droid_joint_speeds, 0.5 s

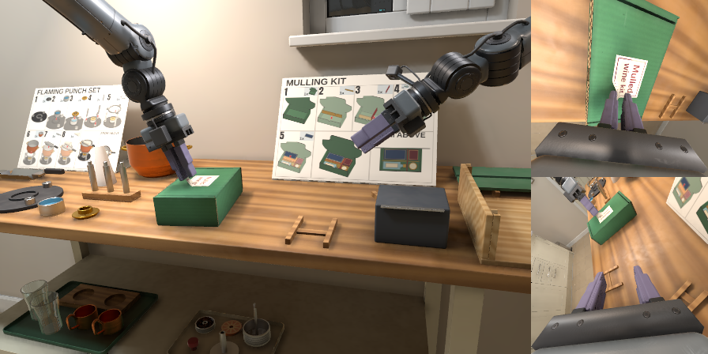R joints 19 67 -92 135 12 -20 -124, 228 -80 153, 38 71 -59, 64 -66 -39, 50. L joints 76 51 -112 94 -54 8 -78, 408 255 95, -17 -29 -94, -48 -81 34, 12. Torso joints 673. Base. Camera -439 361 336, 90 -31 -30, -34 -94 -6

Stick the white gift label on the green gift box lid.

[0.00, 0.00, 0.00, 0.00, 0.00, 0.00, 0.00, 0.47, 0.04, 0.03, 0.01, 0.03, -0.04, 0.02, 0.00, 0.87, 0.000, 0.000, 0.000, 0.000]
